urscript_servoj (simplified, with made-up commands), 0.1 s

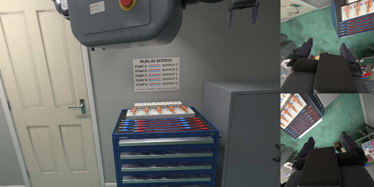R joints 142 31 -144 75 -84 46 115, 541 -374 625, 0 0 -100, 0 -100 0, 94. L joints -16 125 17 98 -82 32 110, 420 506 557, 0 0 -100, 0 -100 0, 94. Torso joints 782. Base. Camera -421 -244 463, 87 44 -23, 44 -90 -5
right: servoj([2.4810, 0.5378, -2.5138, 1.3103, -1.4646, 0.8072, 2.0122])
right: rq_move(0)
left: servoj([-0.2856, 2.1750, 0.2888, 1.7052, -1.4278, 0.5646, 1.9239])
left: rq_move(0)
set_torso([0.782])
set_base([0.000, 0.000, 0.0000])

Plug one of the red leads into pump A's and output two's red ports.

right: servoj([2.4822, 0.5398, -2.5123, 1.3121, -1.4628, 0.8050, 2.0145])
left: servoj([-0.2876, 2.1775, 0.2891, 1.7043, -1.4282, 0.5649, 1.9239])
set_base([0.021, -0.020, 0.1106])
